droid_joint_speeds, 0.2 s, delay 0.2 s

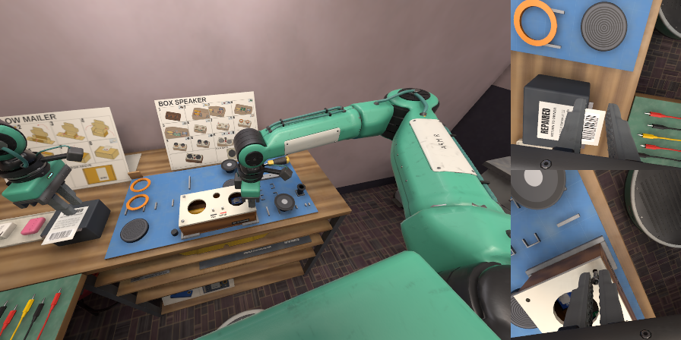R joints 97 38 -100 124 91 -83 -165, 450 -120 113, 0 -1 -100, -94 34 0, 8. L joints 93 63 -85 110 -86 97 -48, 538 343 181, -1 0 -100, -100 8 1, 22. Torso joints 577. Base. Camera 133 -25 572, 68 -23 -70, -32 -95 0

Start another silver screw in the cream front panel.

[-0.04, -0.01, -0.02, 0.00, -0.07, 0.03, 0.01, 1.00, 0.00, 0.00, 0.00, 0.00, 0.00, 0.00, 0.00, 0.80, 0.000, 0.000, 0.000, 0.00]
